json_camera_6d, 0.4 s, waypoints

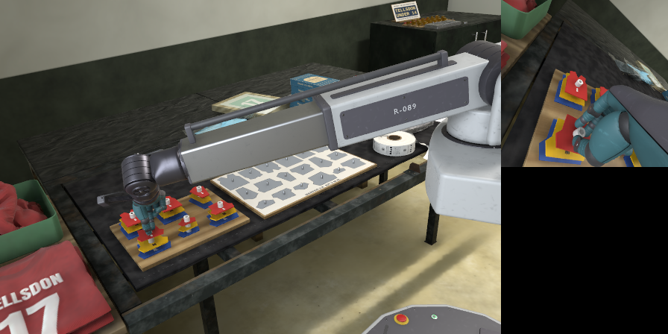R -256 152 1074, 8 89 44, -24 -41 88, 7, tips 16 36 122, 24 60 122, 6 57 123, -8 29 71, -17 31 63. Base. Camera 662, -8 -89 -44
{"arm": {"position": [-0.256, 0.152, 1.074], "rotation": [-0.967, 0.180, -0.181, -0.241, -0.411, 0.879], "gripper": 0.007, "thumb": [0.016, 0.036, 0.122], "index": [0.024, 0.060, 0.122], "middle": [0.006, 0.057, 0.123], "ring": [-0.008, 0.029, 0.071], "little": [-0.017, 0.031, 0.063]}, "base": [0.000, 0.000, 0.000]}

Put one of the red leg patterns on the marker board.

{"arm": {"position": [-0.227, 0.120, 1.080], "rotation": [-0.863, 0.288, -0.416, -0.498, -0.339, 0.798], "gripper": 0.000, "thumb": [0.015, 0.040, 0.120], "index": [0.024, 0.060, 0.122], "middle": [0.006, 0.053, 0.122], "ring": [-0.008, 0.029, 0.068], "little": [-0.016, 0.032, 0.063]}, "base": [0.000, 0.000, 0.000]}
